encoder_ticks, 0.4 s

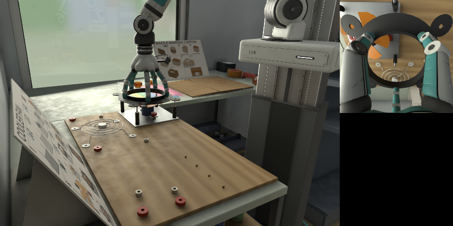R joints 43 37 109 1 34 -65, 428 -344 968, 0 0 -100, 93 36 1, 149, tips 0 -83 148, 78 -26 147, 49 66 147, -49 67 147, -78 -26 147. Torso joints 809. Base. Camera 1072 445 1243, -66 -67 -33, -71 70 1
2541,2469,3289,2055,2433,1307,149,0,-83,148,78,-26,147,49,66,147,-49,67,147,-78,-26,147,809,0,0,2048

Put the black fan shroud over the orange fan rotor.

2656,2482,3269,2052,2441,1198,135,0,-73,150,62,-20,150,38,53,150,-39,53,150,-62,-20,150,809,0,0,2048
